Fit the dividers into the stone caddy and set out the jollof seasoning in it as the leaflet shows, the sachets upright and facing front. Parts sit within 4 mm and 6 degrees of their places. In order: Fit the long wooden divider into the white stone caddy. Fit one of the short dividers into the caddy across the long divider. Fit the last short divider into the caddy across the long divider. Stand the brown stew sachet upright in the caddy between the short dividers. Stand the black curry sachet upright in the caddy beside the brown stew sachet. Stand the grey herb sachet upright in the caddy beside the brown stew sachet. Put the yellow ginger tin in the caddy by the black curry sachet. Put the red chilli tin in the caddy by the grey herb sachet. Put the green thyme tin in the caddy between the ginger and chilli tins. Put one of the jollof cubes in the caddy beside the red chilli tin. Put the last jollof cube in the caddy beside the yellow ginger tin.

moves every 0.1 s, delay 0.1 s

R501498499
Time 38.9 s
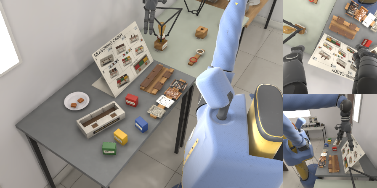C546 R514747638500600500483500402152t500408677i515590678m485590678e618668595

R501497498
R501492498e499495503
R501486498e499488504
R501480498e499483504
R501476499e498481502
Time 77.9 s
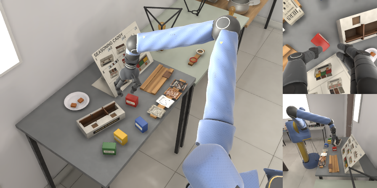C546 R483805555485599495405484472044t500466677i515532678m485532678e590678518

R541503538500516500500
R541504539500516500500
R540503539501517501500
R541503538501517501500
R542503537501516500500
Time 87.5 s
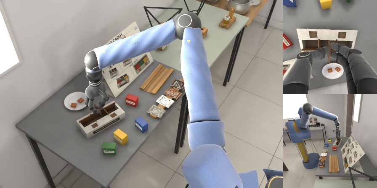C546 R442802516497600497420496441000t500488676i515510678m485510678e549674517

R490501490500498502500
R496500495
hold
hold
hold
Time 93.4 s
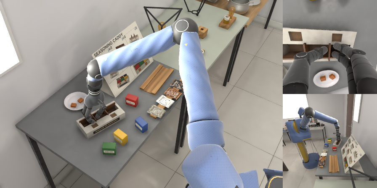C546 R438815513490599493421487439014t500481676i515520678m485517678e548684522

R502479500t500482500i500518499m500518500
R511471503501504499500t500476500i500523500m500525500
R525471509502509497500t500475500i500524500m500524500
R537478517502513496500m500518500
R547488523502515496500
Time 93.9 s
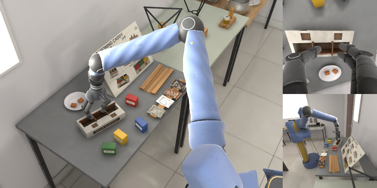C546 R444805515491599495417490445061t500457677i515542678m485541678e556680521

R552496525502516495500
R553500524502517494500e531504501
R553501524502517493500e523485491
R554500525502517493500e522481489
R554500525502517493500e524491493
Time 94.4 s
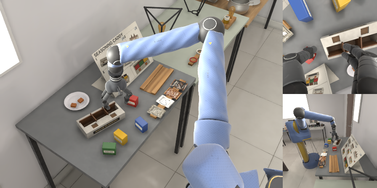C546 R471803530498600499404498472079t500448676i515550678m485550678e576681521

R554501526501516494500e524497495
R554502526501516494500e522496494
R554501526501517493500
R554501526500517493500
R553501525500516494500
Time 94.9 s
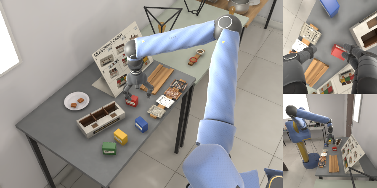C546 R503804546509600499401509507079t500448676i515550678m485550678e594676516

R553502525500516494500
R553503526499516494500
R553504526499516494500
R552504525499516494500
R547504522498515495500e496495498
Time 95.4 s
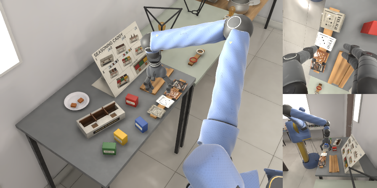C546 R533807561518598492409520537079t500448676i515550678m485550678e602674513

R540503519499512496500e487488496
R530501514500509497500e489493499
R520500509500506498500
R512499505500503499500
R505499501
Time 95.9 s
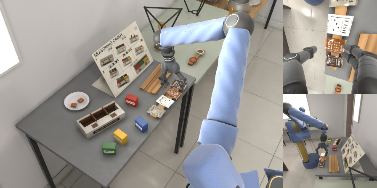C546 R549809569521597486419525552079t500448676i515550678m485550678e600670511

hold
hold
hold
hold
hold
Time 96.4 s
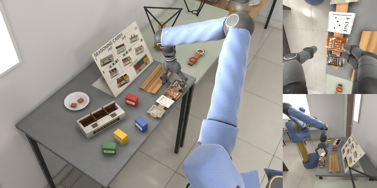C546 R550809570521597486419526553079t500448676i515550678m485550678e600670511

R501499498
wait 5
R500505500500501500500
R499513501
R499517501
R500517500
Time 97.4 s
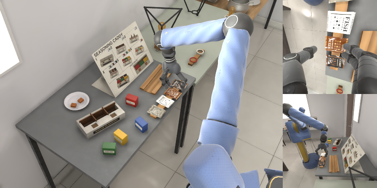C546 R550813570521597486420526554079t500448676i515550678m485550678e599674513

R500515499
R499511499
R498510499
R497510501t500501500i500499500
R497507501t500504500i500497500m500497500
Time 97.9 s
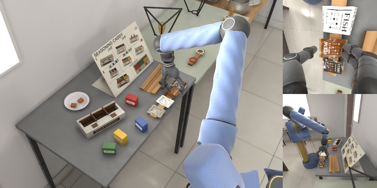C546 R549822571521597485420526554079t500448676i515550678m485550678e598679517

R498503500t500507500i500495500m500495500
R501500499500500499500t500510499i500492499m500492499
R503499498
R502499498499500499500t500505500i500494500m500494500
R500499499499500498500t500505500i500494500m500494500
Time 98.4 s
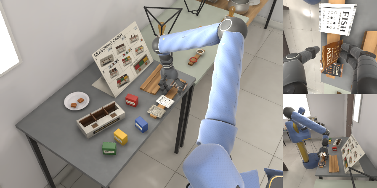C546 R549824571522596485420527554063t500458676i515544677m485544678e597680517

R499499500499500498500t500505500i500494500m500494500
R498499500t500505500i500494500m500494500
R498498500499500499500t500506499i500494499m500494499
R499498500499500498500t500500501i500497500m500497500
R498499501t500500501i500499500m500499500
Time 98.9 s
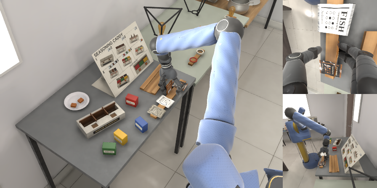C546 R548824572525595483421531553048t500466676i515536677m485536678e593682519

R498499501499500499500t500498501i500501501m500501501
R498499501499500498500t500503499i500499500m500498500
R498500501t500507498i500496499m500495499
R498499501499500499500t500504500i500495500m500495500e484504505
R499498500499500499500t500503501m500496501e481501504
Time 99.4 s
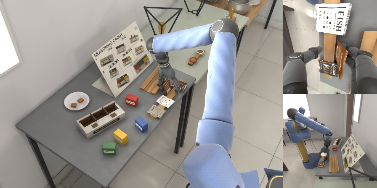C546 R546824573528594482422533553045t500467676i515535677m485534678e590684521

R498499500499500498500t500502502i500497501m500496501e484504504
R497499500t500504500i500496500m500495500e487508506
R498499501499500499500t500504500i500495500m500494500e486505505
R499499501t500506500i500495500m500494500e484503504
R498499500500500499500i500496500m500494500
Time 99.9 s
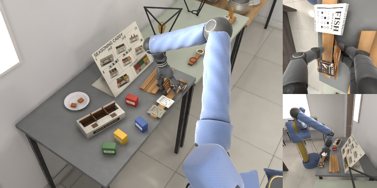C546 R545824574531593479423537552033t500472676i515529678m485528678e582682522

R498498500t500505500i500496500m500494500
R497497501i500496500m500495500
R496495502500500501500t500504500i500496500m500495500
R495489502502500504500i500496500
R496482502505500507500i500496500
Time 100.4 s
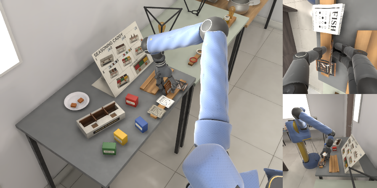C546 R543824575530593479423537552018t500480677i515522678m485519678e581681521

R500478500508500511500t500502499i500499500m500498499e530479484
R502478498509500513500t500501500i500497500m500500499e534472478
R503480497509500514500t500499500e536475477
R503483498509500514500t500499500m500501500e541485479
R503486497508500512500t500503500i500497500m500498500
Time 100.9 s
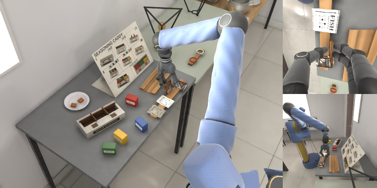C546 R541814576512599492418514555014t500482676i515518678m485517678e596669511

R502491498505500508500t500505500i500496500m500496500
Ri500496500
Rt500505500i500495500m500496500
Rt500505500i500495500m500496500
R501498498t500505500i500495500m500496500
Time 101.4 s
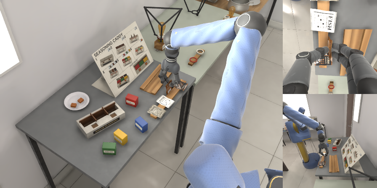C546 R542811576500600500417500555005t500486676i515513678m485514678e609666505

Rt500499500i500501500m500496500
Rt500503499i500498499m500499500
Rt500507496i500495497m500497498
Rt500511495i500492497m500495497
Rm500494497
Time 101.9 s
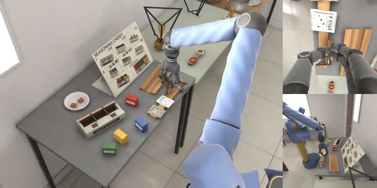C546 R542811576500600500417500555000t500489676i515511678m485512678e609666505

hold
hold
R500486498
R497474497500498500500
R485470491500487500500
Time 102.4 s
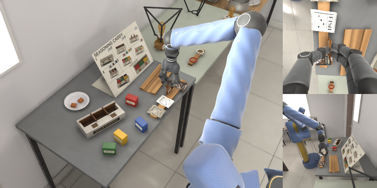C546 R542807576500600500417500555000t500489676i515511678m485511677e609663503

R471473485500474500500
R460477482500466501500e472484497
R454482480500463501500e469485498
R453486479500463501500e468488499
R453487478500463501500e467490500
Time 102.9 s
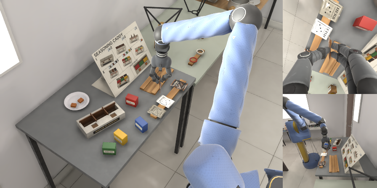C546 R525796568500600501400500509000t500489676i515511678m485511677e598654499

R454488477499463501500e467490500
R453488477499463502500e466491499
R452489477499463502500e474501506
R453489476499463501500e476505508
R453490477499463501500e476508510
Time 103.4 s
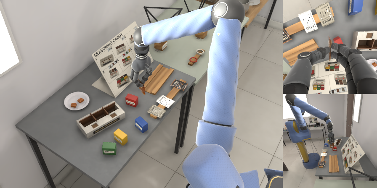C546 R495790554499600499424498435000t500489676i515511678m485511677e578648498

R453490477499463501500e472506508
R452493476499463501500e470509510
R452496475499463501500e465508507
R453502476499463501500e463511509
R453505476499463501500e460510507
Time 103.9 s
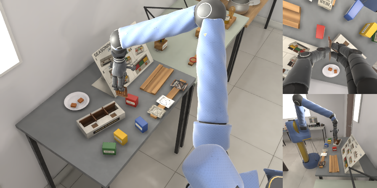C546 R471787542500600497479497402000t500489676i515511678m485511677e564650500

R454508477499463501500e459514508
R456509477499465501500e459514505
R464509480499470500500e465515506
R470507484500475501500e471514505
R479505488500483501500e479511504
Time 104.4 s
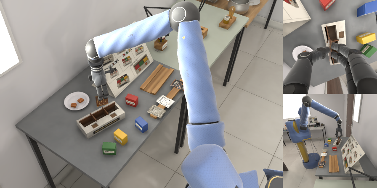C546 R444793529503600496549495413000t500489676i515511678m485511677e539656502

R488502492500490501500e486509504
R495499496500495501500e494507504
hold
hold
hold
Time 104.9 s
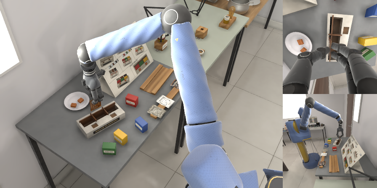C546 R439794527503600496561495421000t500489676i515511678m485511677e536657502

hold
hold
hold
hold
hold
hold
R502498499
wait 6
R499499497502501497500e486503499
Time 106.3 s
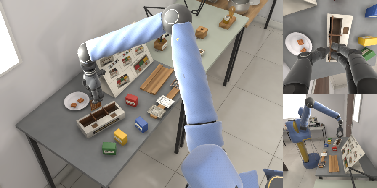C546 R439794527503600496561495421000t500489676i515511678m485511677e536657502

R498501494504501494500e476504496
R496503493504501494500e475506497
R497505495503500495500e479507499
R497503495502500498500e486509502
R498501496e496511507
